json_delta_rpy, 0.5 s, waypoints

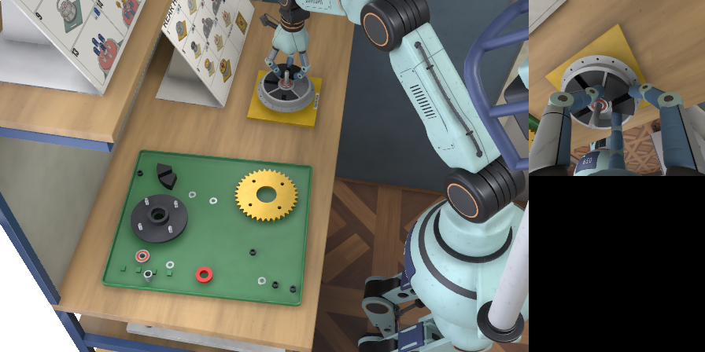R 426 -417 81, 2 1 -100, -87 -49 -2, 40, tips 0 -28 146, 24 13 146, -25 14 146. Base. Camera 290 795 1255, 9 -59 -81, -98 -17 1

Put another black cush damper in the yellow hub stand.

{"arm": {"position": {"x": 0.0, "y": 0.0, "z": -4.0}, "grip": 0.18, "thumb": {"thumb_x": 0.0, "thumb_y": 1.9, "thumb_z": -0.4}, "index": {"index_x": -0.5, "index_y": -1.5, "index_z": -0.5}, "middle": {"middle_x": 1.5, "middle_y": -0.5, "middle_z": -0.5}}, "base": {"forward": 0.0, "left": 0.1, "turn_left": 0.0}}
